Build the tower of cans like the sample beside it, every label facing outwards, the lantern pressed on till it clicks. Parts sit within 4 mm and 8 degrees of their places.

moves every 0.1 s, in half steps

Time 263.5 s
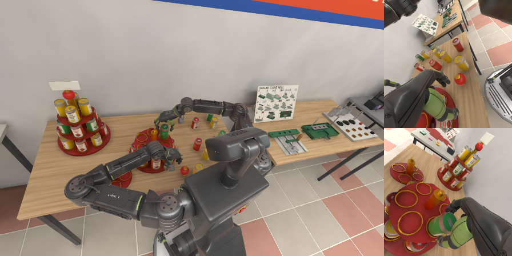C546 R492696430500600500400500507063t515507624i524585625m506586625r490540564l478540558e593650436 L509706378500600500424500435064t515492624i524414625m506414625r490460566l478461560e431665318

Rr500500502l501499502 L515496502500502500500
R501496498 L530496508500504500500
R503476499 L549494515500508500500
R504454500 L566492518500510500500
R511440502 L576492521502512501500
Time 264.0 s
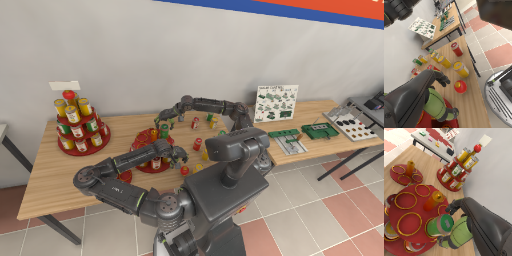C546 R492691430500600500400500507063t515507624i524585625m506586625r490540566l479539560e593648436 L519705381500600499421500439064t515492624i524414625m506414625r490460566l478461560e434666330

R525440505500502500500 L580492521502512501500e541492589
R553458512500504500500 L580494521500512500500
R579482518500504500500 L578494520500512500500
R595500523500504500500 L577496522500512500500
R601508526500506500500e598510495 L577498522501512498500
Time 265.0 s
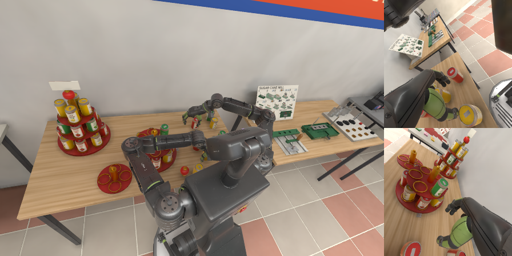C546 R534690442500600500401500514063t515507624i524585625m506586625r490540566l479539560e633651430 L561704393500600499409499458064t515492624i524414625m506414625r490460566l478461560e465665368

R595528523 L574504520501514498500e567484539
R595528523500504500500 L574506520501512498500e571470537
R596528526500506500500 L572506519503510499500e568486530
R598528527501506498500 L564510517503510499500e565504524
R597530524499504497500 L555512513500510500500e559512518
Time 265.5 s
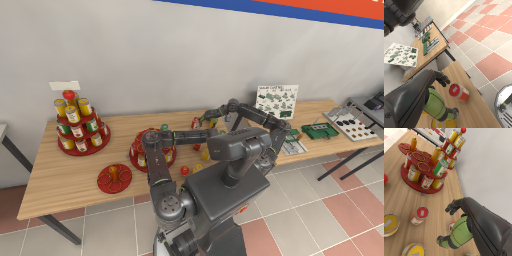C546 R561698450500600500402500519063t515507624i524585625m506586625r490540566l479539560e654655417 L581707399500600500405500469064t515492624i524414625m506414625r490460566l478461560e484662377

R595526523500504500500 L534512508500508500500e538508510
R594528525500506500500 L519514504
R594526525501506498500 L509512501
R589526522501504498500 L504508498501500498500
R569528517500504500500
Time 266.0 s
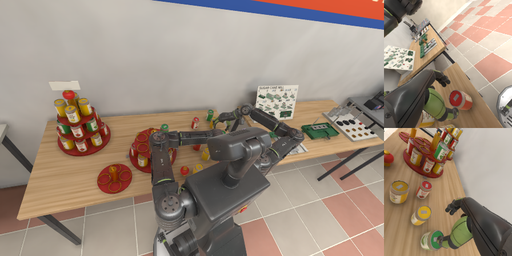C546 R586706457500600500403500523063t515508624i524585625m506586625r490540566l479539560e666657404 L587710401500600500404500473064t515492624i524414625m506414625r490460566l478461560e489664378

R545526510 L498500499
R525520505 L498498499
R509514501501500498500
hold
R499500497
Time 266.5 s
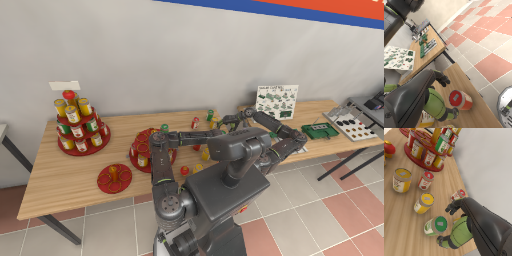C546 R593712459500600500403500524063t515507624i524585625m506586625r490540566l479539560e668657401 L587711401500600500404500473064t515492624i524414625m506414625r490460566l478461560e489664378

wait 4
R495496497 L498498496
hold
L498498496
hold
hold
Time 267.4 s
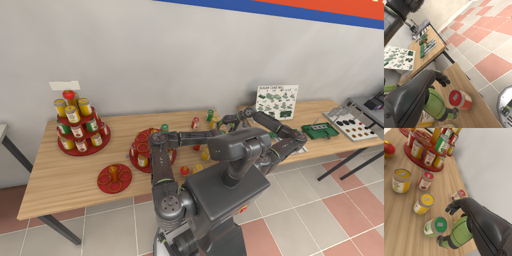C546 R592712459500600500403500525063t515507624i524585625m506586625r490540566l479539560e668657401 L586711401500600500404500473064t515492624i524414625m506414625r490460566l478461560e489664378

R499516497t500505500i499494500m500495500 L500518496t500494500i500506500m500505500
R498536496 L500538493
R499548495m500495500 L500548493i500506500m500505500e507544495
R499548497t500504500i500495500m500495500 L500548496t500495500i500505500m500505500e505554491
R499536497t500504500i500495500m500495500 L499538497i500505500m500505500e507542492
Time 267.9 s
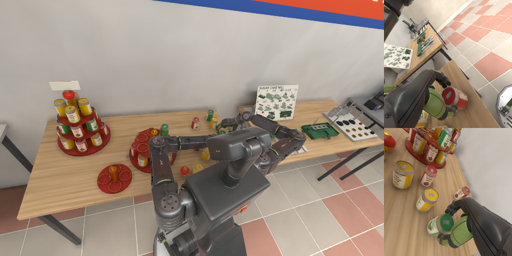C546 R592720458500600500403500524053t515512624i523580625m506581625r490540566l479539560e667657402 L586719400500600500404500473053t515487624i524420625m506419625r490460566l478461560e489672377

R499520497t500504500m500495500 L499522497t500501500i500505500m500505500
R501506498t500499500i500501500m500495500 Li500504500m500505500
Rt500502500i500499500m500499500 L499502497t500498500i500500501m500501500
Rt500507499i500497500m500498499r500500498l500500498 Lt501491499i500501500m500501499r500500498l500499498
R499500497t500509499r500500497 Lt501489500r500500497l501500497
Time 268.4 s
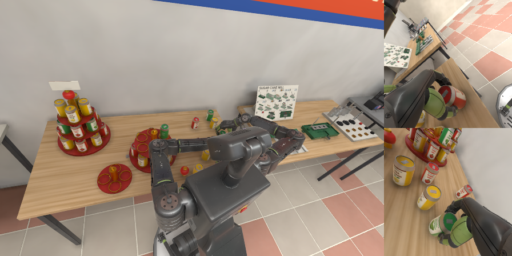C546 R592724459500600500403500524048t516514624i524577625m506576625r490540566l479539559e667657403 L586723400500600500404500473048t515486624i524424626m506423625r490460566l478461559e489675376

Ri500496500m500497499l501500497 Lt501490499i500503499m500503499l501499497
Rm500496499r500500497 Lt500493500i500504500r500500497l501499497
Rr500500497l501501498 Lm500505499r500500497
Rl500500498 Ll500500498
Rm500497500r500500497l500500498 Lt500494499i499504499m500504500r500500497l500500498
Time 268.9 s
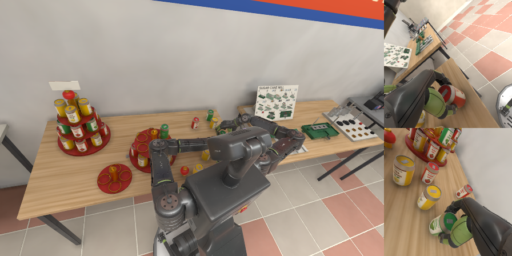C546 R592724459500600500403500524046t515515624i524576625m506576625r490540561l479540555e667657403 L587723400500600500404500473045t515483625i524424626m506423625r490460561l479460555e489675376

hold
Rr500501498l500501498
Lr499499498l500499498
L498494499
Rr500501499l500501499 L494474499
L487450499500496500500r500498499
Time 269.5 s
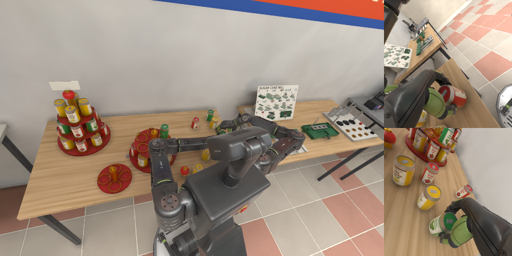C546 R592724459500600500403500524046t515515624i524576626m507576625r490541558l478541553e667657403 L586720400500600500404500472044t515483624i523425625m506424625r490459558l478459552e489674376

L466428503500488500500
L447414508500482500500e458448496
L434410510500478500500e447418492
Re501502498 L430416508500478500500e442406485
L422432508500480500500e441430475
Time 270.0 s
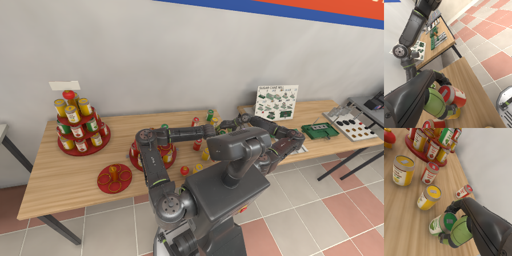C546 R592724459500600500403500524046t515515624i524576626m507576625r490541558l478541552e667658403 L570699402500600500410500456044t515483624i523425625m506424625r490457557l478459552e476657374

L411450510500480500500
L400468513500478500500
L395480513499478502500
Rt502508499r500501499 L392486514499480502500
L394486515500480500500
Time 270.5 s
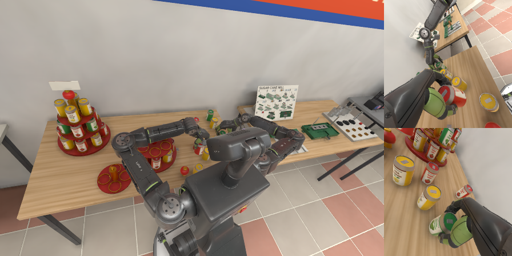C546 R592724459500600500403500524046t516515624i524576626m507576625r490542557l478541552e667658403 L543692407500600500421500439044t515483624i523425625m506424625r490457557l478459552e457653362

L395486513500480500500
L393484512500480500500e446494441
L393484512499480502500e453492442
L392486514499478502500e457498443
L394486515500478500500e466500448
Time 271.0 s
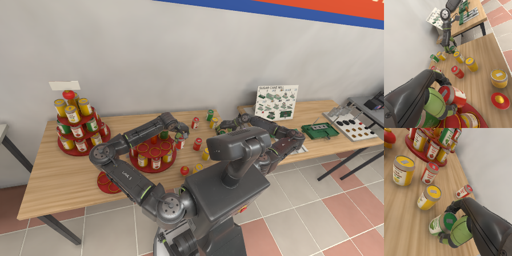C546 R592724458500600500403500524046t516515624i524576626m507576625r490542557l478541552e667657403 L517689410500600500433500426044t515483624i523425625m506424625r490457557l478459552e442652346

Rt500507499i499496499 L398488512500480500500e471498451
L418494510500484500500
L443504506500488500500
L468510502501492503500
L486510501
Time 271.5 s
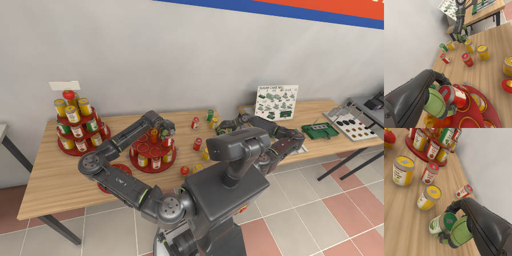C546 R592724458500600500403500524046t516515624i523576625m507575625r490542557l478541552e667658403 L498690413500600500443500418044t515483624i523425625m506424625r490457557l478459552e437654336

L495504497
L498500496
hold
hold
Rt499508500i500497500 L500502496502500504500
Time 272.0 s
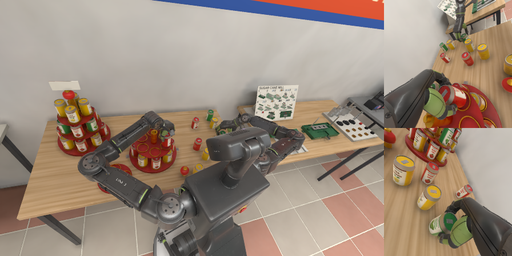C546 R592724458500600500403500524046t516515624i523576625m507575625r490542557l478541552e667658403 L497691413499600500443500417044t515483624i523425625m506424625r490457557l478459552e436654336

L501506494503500506500
L501508494503500506500
L500508496502500504500
L499510497
L499510497
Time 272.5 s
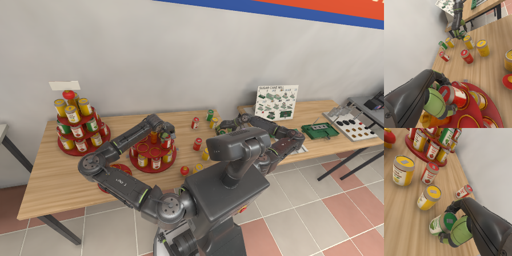C546 R592724459500600500403500524046t515516625i524576625m507576625r490542557l478541552e667658403 L497694413496600502444499417044t515483624i523425625m506424625r490457557l478459552e436655335

L499506497
L499504497
hold
hold
hold
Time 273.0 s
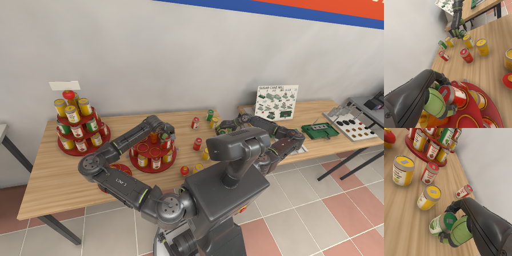C546 R592724459500600500403500524046t515516625i524576625m507576625r490542557l478541552e667658403 L497695413496600502444499417044t515483624i523425625m506424625r490457557l478459552e436656335

R498472496 Lt500497500i500501500m500502500
R494444494 Lt501500500i500501500m500501500
R483412490 Lt500502500i500498500m500498500
R473394482500498500500 L500496496t500504500i500496500m500495500
R465394477 L500484496t499509500i500490500m500490500r500500502l500500502
